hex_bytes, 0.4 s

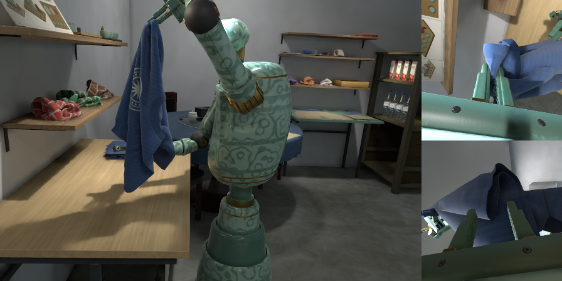R -289 304 1192, 2 -62 -79, 2 79 -62, 45. L -203 -93 1155, -76 64 -3, 64 77 3, 7. Base. Camera 1397, 1 26 97, 100 -5 0

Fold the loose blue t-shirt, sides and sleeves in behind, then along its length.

7FD7BC8928008008009FF800800800800800800F30800800800
